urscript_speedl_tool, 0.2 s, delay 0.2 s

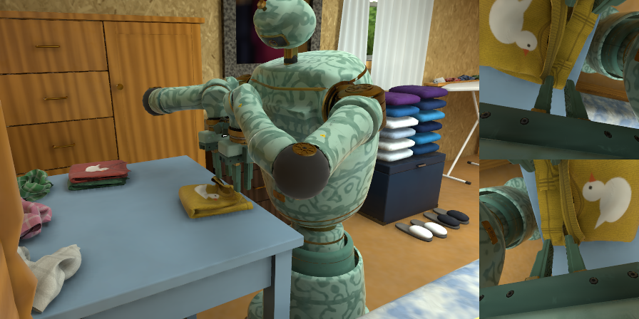R -47 326 928, 6 100 -6, -86 2 -50, 20. L 4 327 832, -2 100 7, 87 -2 50, 19. Base. Camera 1204, 0 30 95, 100 1 0

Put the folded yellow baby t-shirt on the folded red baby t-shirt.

speedl(in_tool([-0.004, 0.062, -0.038, -0.05, -0.04, -0.01]), a=5) # right
rq_move(208) # right
speedl(in_tool([0.001, -0.063, -0.037, 0.06, -0.01, 0.01]), a=5) # left
rq_move(211) # left
set_base([0.000, 0.000, 0.00])
